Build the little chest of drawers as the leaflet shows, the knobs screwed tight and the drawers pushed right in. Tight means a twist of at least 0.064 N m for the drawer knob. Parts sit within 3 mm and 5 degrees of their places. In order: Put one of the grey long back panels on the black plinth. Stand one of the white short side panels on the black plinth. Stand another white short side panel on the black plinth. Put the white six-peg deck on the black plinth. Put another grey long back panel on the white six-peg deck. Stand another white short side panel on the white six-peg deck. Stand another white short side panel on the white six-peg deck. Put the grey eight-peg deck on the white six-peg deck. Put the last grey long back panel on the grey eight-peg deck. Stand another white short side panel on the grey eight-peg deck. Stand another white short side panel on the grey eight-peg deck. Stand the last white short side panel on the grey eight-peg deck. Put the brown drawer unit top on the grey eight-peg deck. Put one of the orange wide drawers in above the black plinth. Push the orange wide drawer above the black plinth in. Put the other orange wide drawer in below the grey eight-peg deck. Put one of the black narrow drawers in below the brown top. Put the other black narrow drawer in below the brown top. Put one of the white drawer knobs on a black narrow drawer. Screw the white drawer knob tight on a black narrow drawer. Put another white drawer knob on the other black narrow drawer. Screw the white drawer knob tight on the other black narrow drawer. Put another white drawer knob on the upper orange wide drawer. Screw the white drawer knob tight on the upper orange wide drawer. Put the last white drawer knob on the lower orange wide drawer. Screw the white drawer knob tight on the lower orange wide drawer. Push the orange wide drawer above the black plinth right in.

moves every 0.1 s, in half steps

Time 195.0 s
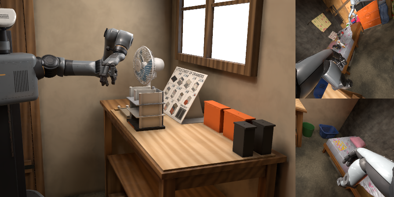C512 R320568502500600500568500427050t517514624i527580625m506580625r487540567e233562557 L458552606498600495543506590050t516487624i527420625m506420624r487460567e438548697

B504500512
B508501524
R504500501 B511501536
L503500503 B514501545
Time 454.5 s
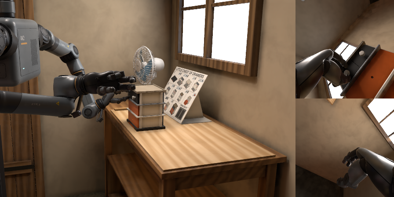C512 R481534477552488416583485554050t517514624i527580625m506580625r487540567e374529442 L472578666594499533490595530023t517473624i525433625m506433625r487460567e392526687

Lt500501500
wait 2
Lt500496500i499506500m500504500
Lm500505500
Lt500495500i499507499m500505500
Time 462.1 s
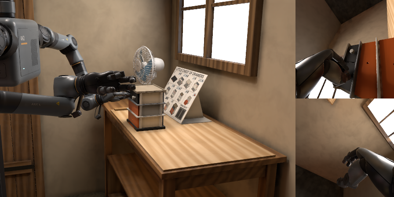C512 R481534477552488416583485554050t517514624i527580625m506580625r487540567e374529442 L472578666594499533474560576008t520469623i524444625m506445624r487459559e390513691

L498502502580502528500
L498502502579500530500t496487496i499511496r500499499
L498502502579500530500
L498502502574502526500t493488496m500504498r500499499
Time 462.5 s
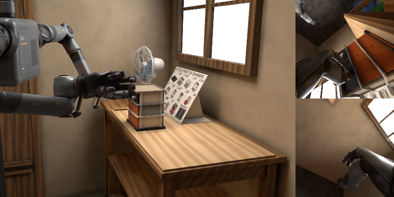C512 R481534477552488416583485554050t517514624i527580625m506580625r487540567e374529442 L472578666594499533467501594007t523468623i524442625m506447623r487458557e384498693

L500502502559502521500
L500502502540500515500t491488496i499513495m500501499
L500502500519500508500
hold
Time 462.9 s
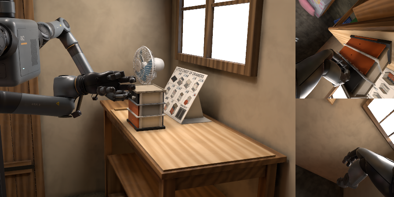C512 R481534477552488416583485554050t517514624i527580625m506580625r487540567e374529442 L472578666595499532469468590007t516468623i525441626m506449623r486457557e380492693

hold
Lt501490497i499512496m500499500
Lt501496499i500505498
Lt501500500i500499500
Lt500501500i500499500
Lt500501500i500498500m500498500
Lt500502500i500498500m500497500
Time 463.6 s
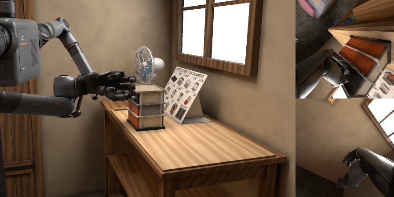C512 R481534477552488416583485554050t517514624i527580625m506580625r487540567e374529442 L472578666595499532470468590010t514470623i525439626m506448622r486457557e380492693

Lt500504500i500495500m500493501
Lt501510500i501489499m500482501r500501505
Lt502509500i501491499m500479501
Lt502505500m500487501r500501505
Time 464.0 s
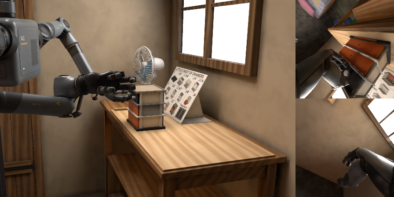C512 R481534477552488416583485554050t517514624i527580625m506580625r487540567e374529442 L472578667595500532470468590034t516479623i526429625m506429624r487458561e380492693

Lt501500501i500499500m500497501r500501505
Lt501498501r500501505
hold
hold
hold
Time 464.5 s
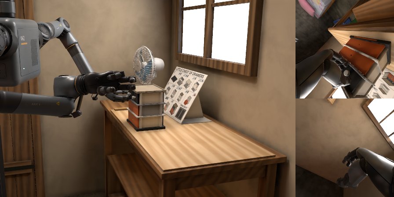C512 R481534477552488416583485554050t517514624i527580625m506580625r487540567e374529442 L472578667595499532470468590033t517478624i526429625m506429624r487460566e380492693

hold
L498498500
L479498493
L455494488498498500500
L459472499490490500500
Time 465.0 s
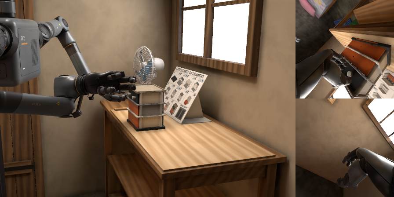C512 R481534477552488416583485554050t517514624i527580625m506580625r487540567e374529442 L468578665595500532469469590032t517478624i526429625m506429624r487460567e378491693

L480446518482482500500
L497430532475478501500
L506424536473476500500
L510422539473474500500
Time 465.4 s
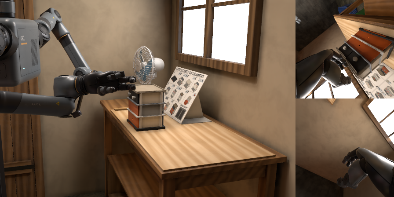C512 R481534477552488416583485554050t517514624i527580625m506580625r487540567e374529442 L466562673587508548453485587032t517478624i526429625m506429624r487460567e370480690

L508424541473474500500e449456479
L508428541471474500500
L509438541471474500500
L510450539473476500500
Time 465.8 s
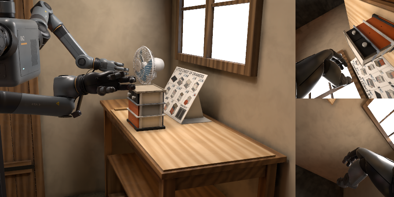C512 R481534477552488416583485554050t517514624i527580625m506580625r487540567e374529442 L467548682576520562437502577032t517478624i526429625m506429624r487460567e360472686

L511458541473476500500
L511466543473474500500
L509474543473474500500
L509480541473474500500
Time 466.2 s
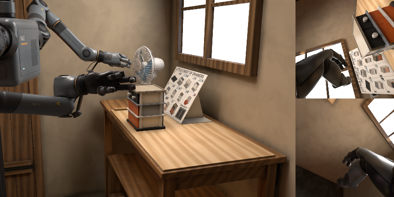C512 R481534477552488416583485554050t517514624i527580625m506580625r487540567e374529442 L469541692563534569423517562032t517478624i526429625m506429624r487460567e355469684

L511482541473474500500
L511488543473474500500
L509490543473474500500
L509494543473474502500
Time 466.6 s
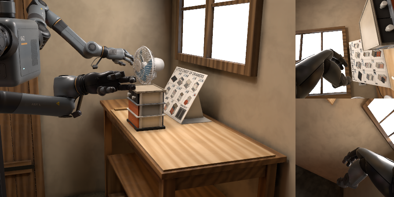C512 R481534477552488416583485554050t517514624i527580625m506580625r487540567e374529442 L471539701549550572413527541032t517478624i526429625m506429624r487460567e355469683

L511494543473474502500
L511496543473476500500
L509498545473474500500
L509498543473474500500
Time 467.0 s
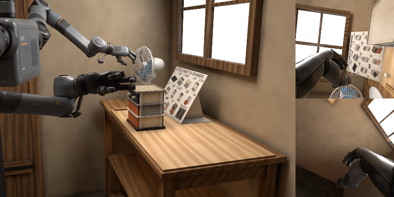C512 R481534477552488416583485554050t517514624i527580625m506580625r487540567e374529442 L473539711534565568407532517032t517478624i526429625m506429624r487460567e357469684

L511498545473474500500
L511500545473474500500
L511504545473474502500
L511510545473474502500
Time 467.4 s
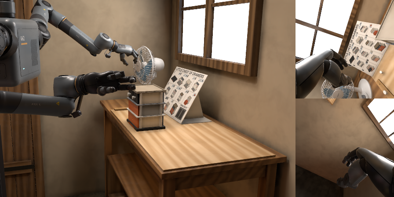C512 R481534477552488416583485554050t517514624i527580625m506580625r487540567e374529442 L474540721521578559406532491032t517478624i526429625m506429624r487460567e360470685

L509516545473474500500
L509524545475474501500
L511530545475474501500
L510544547473474500500
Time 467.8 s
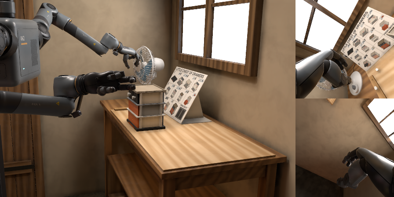C512 R481534477552488416583485554050t517514624i527580625m506580625r487540567e374529442 L476547730511589545410527467032t517478624i526429625m506429624r487460567e366474688

L510560547473474502500
L508578547473476500500
L509592545475476501500
L507600542477476501500
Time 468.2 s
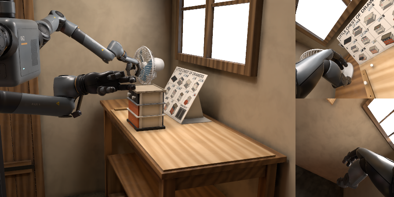C512 R481534477552488416583485554050t517514624i527580625m506580625r487540567e374529442 L477562739504596529416519449032t517478624i526429625m506429624r487460567e375483691

L508602541477478501500
L507602542477478501500
L507602542477476501500e562566497
L508596539480478500500e561564491
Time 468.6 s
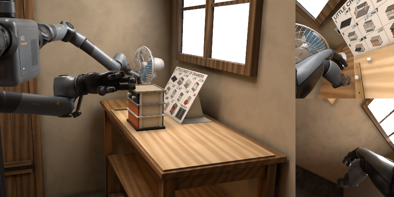C512 R481534477552488416583485554050t517514624i527580625m506580625r487540567e374529442 L478588748499600509428505431032t517478624i526429625m506429624r487460567e388497692

L509586535482482500500e561566485
L503572523489488502500e549556484
L502552511498494500500
L501528504
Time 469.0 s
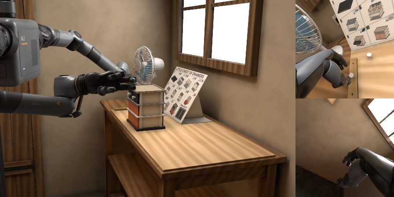C512 R481534477552488416583485554050t517514624i527580625m506580625r487540567e374529442 L479602752498600501434500425032t517478624i526429625m506429624r487460567e398509689

L498510502500500500500
hold
hold
L503512503502500500500
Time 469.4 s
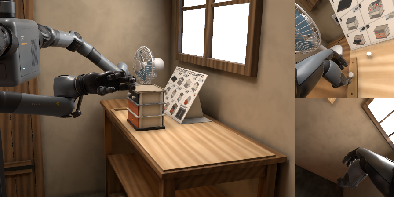C512 R481534477552488416583485554050t517514624i527580625m506580625r487540567e374529442 L479602752498600501434500425032t517478624i526429625m506429624r487460567e398510689

L503524503
L502532500
L502532500
L500532500
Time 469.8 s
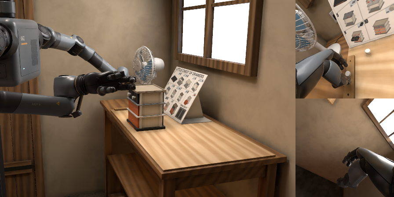C512 R481534477552488416583485554050t517514624i527580625m506580625r487540567e374529442 L479608752498600501434500425032t517478624i526429625m506429624r487460567e401515687

L500528500
L500516500
L500506500
hold
hold
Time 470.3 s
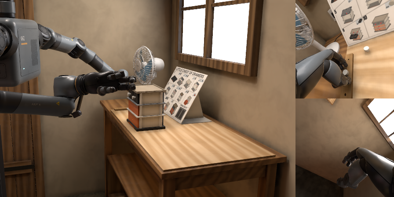C512 R481534477552488416583485554050t517514624i527580625m506580625r487540567e374529442 L479612752498600501434500425032t517478624i526429625m506429624r487460567e402519685

Lt500497500i500503500m500502500
Lt500494500i499505500m500504500
Li499505500m500504500
Lt500495500i499506500m500504500
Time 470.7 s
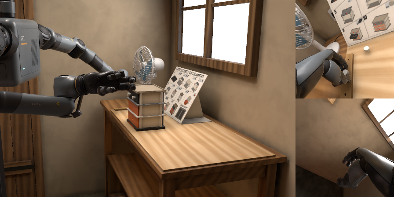C512 R481534477552488416583485554050t517514624i527580625m506580625r487540567e374529442 L479612752498600501434500425023t517472624i525434625m506433624r487460567e402519685

Lt500495500i499506500m500504500
Lt500495500i499506500m500504500
Lt500495500i499506500m500505500
Lt500500499i499506499m500505500
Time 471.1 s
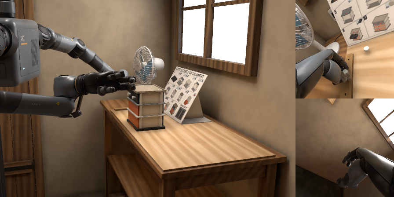C512 R481534477552488416583485554050t517514624i527580625m506580625r487540567e374529442 L479612752498600501434500425014t517469624i525440625m506437624r487460567e402518685

Lt500501499i500501499m500505500
Lm500505500
Lm500502500
Lt501494499i500503500m500501499
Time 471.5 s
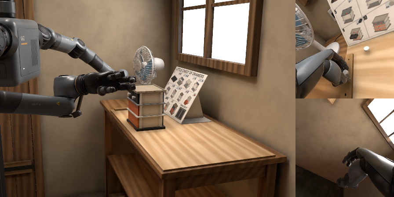C512 R481534477552488416583485554050t517514624i527580625m506580625r487540567e374529442 L479612752498600502434500425013t517471623i525441624m506441625r487460567e402519685

Lt501491498i500505499m500502498r500500497
Lt500493499i500504500m500502499
L500496500t500493499i500504499m500503499r500500497
L496474501t501492498i500505498r500500497
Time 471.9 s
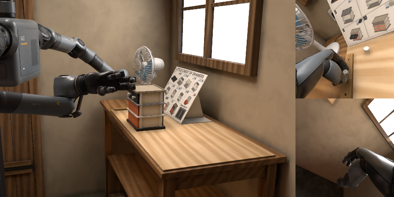C512 R481534477552488416583485554050t517514624i527580625m506580625r487540567e374529442 L479612752498600501434500425011t516469624i524442625m506441625r487460564e402518686

L489450506503502505500t501491497m500504498r500500497
L457446517510508512500t501490497r500500497
L429460525516514520500t501489497i500506498m500505498r500500497
L419472531520516521500t501488497
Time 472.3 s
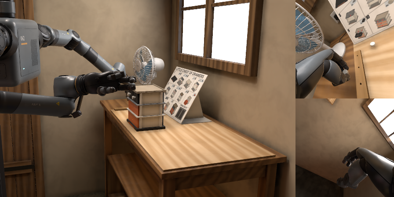C512 R481534477552488416583485554050t517514624i527580625m506580625r487540567e374529442 L471602756490599509430500429011t517469623i524442624m506441624r487459560e394508690

L430484530522516519500r500499498
L458496522528518512500r500499498
L485508511530520503500i499507498
L497516495530520494500
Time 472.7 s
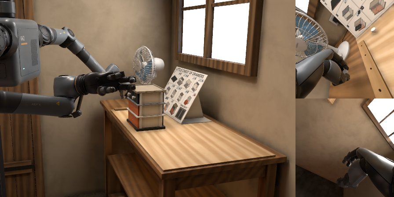C512 R481534477552488416583485554050t517514624i527580625m506580625r487540567e374529442 L461600762485593534419509441010t516468623i524442625m506441624r487459557e387505693

L496516483529520490500m500506497r500499499
L488516469526522483500
L484512460523522478500
L482510453522520476500
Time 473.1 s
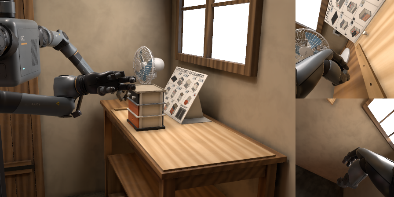C512 R481534477552488416583485554050t517514624i527580625m506580625r487540567e374529442 L460603756500586551414526456010t516469623i524442625m506441624r486458556e378509694

L485508448520522476500
L485504446516522473500
L483498445511522470500
L484494443509522469500
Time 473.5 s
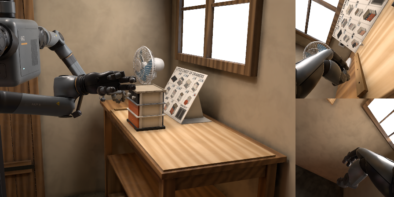C512 R481534477552488416583485554050t517514624i527580625m506580625r487540567e374529442 L457603743529575559417551478010t516469623i524442625m506441624r486458556e372509694

L485492439509522469500
L486490433507520469500
L488486426505520466500
L490482414503516466500
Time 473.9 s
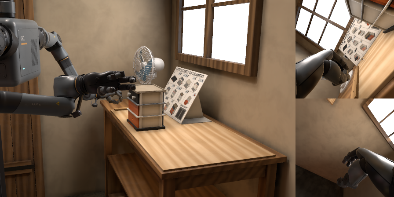C512 R481534477552488416583485554050t517514624i527580625m506580625r487540567e374529442 L455600727555562556429570493010t516469623i524442625m506441624r486458556e368511694

L492478404501512466500
L496476399500512463500
L498478397500512463500
L502480396499510465500e500546492
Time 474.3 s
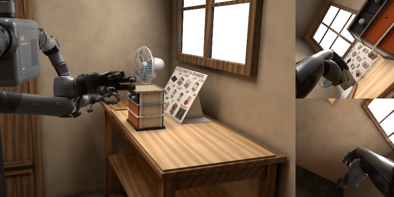C512 R481534477552488416583485554050t517514624i527580625m506580625r487540567e374529442 L454595708572548551446584497010t516469623i524442625m506441624r486458556e366517693

L505486395499510465500e505556487
L511492394501510466500
L515496393501510467500
L519502394499510469500
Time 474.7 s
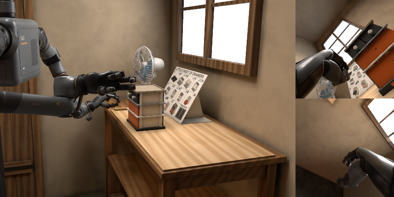C512 R481534477552488416583485554050t517514624i527580625m506580625r487540567e374529442 L457592681586526544471596501010t516469623i524442625m506441624r486458556e367530689

L521506394499512469500
L521506394500512471500
L522506398500512471500
L529506416499510475500
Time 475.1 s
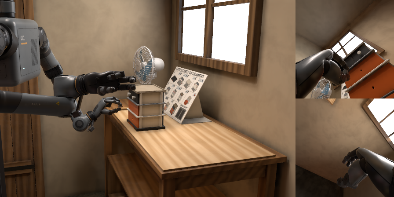C512 R481534477552488416583485554050t517514624i527580625m506580625r487540567e374529442 L462593659593506536493600502010t516469623i524442625m506441624r486458556e372547680

L536506440498508481500m500505498
L539502474
L539500500500502498500
L525500509
